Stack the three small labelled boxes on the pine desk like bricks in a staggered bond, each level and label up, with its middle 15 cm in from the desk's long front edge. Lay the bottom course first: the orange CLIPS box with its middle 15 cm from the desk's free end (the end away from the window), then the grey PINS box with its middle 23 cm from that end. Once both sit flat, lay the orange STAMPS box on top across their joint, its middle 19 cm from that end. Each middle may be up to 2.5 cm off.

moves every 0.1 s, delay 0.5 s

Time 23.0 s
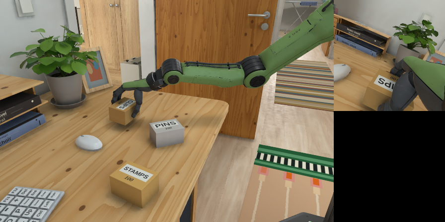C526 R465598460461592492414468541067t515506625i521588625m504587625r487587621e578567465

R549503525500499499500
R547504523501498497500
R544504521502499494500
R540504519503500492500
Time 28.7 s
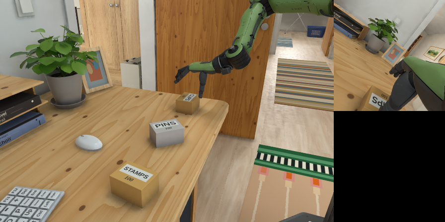C526 R524588488465592518419460543096t515491624i521603625m504603625r487604622e597513519

Rt499498497r500504496
Rr500502498
R499501495500499499500t498505504i500496504m500495504r500495504e513517504
R496499488500496499500t499505505r500495504e525539506
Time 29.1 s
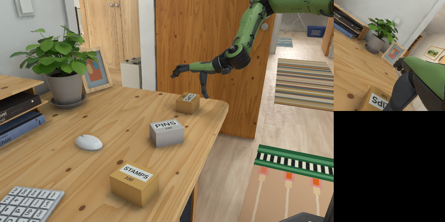C526 R524588488465592518419460543096t516467610i521626611m504626612r487624610e597513519

R494499482501494499500i500496504m500495504r500496504
R492500478501492499500t500502503i500494505m500495504r500496504
R491502476502492499500t500502502
R491503476503492498500t500503502r500497502
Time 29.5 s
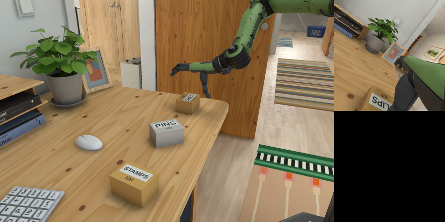C526 R524588488465592518419460543096t516464606i521630607m504631608r487630604e597513519

R491503476503492498500m501500500
R490503475504492498500t500502501i500497501m500499501
R490504473505492497500t500500501i500500499
R490504471506492495500t500499500i500499500m500499500
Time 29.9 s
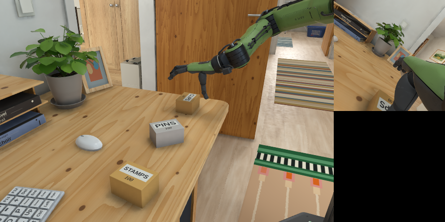C526 R522587480466593516414462535096t515469612i521623613m504623614r487624610e607532519

R489504469506492494500t500503502i500498501m500499500
R488504468506491493500t500501500i500501500m500501500
R488504466506490492500t500502501m500500501
R487504464507489491500t500499499m500501500
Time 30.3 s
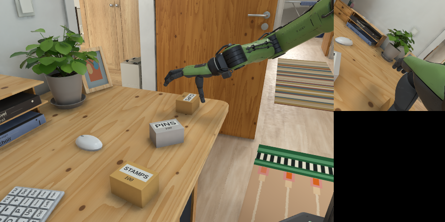C526 R518588472467593516410464525096t515471613i521620615m504622615r487622612e610553510

R486504463507489489500
R486504463506488488500
R487505464506488488500
R487506465505487489500
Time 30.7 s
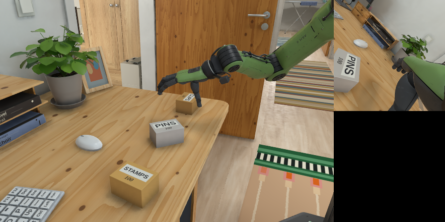C526 R513589458474594521405472509096t515473615i521619615m504621616r487622612e606570492

R488508468505487489500
R489512472505488489500
R493511480503491491500
R497507490
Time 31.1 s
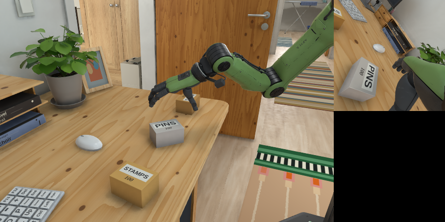C526 R507590443486595526401488491096t515472614i521621615m504622616r487622612e597578471

R499502497500499499500
hold
hold
R501512500t500506504i500492506m500491506r500492506
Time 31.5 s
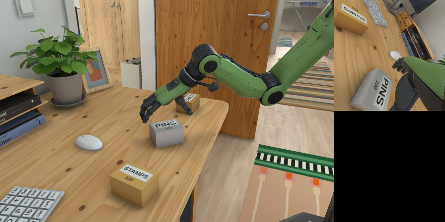C526 R503594432496595531404505474096t515472614i521621615m504622616r487622612e588578454

R502521501t500512507i500488508m500487508r500489508
R502523501i500487508m500487508r500488508
R501518500t500508505i500486506m500488505r500487505
R500511499500500500500i500486503m500488502r500487503
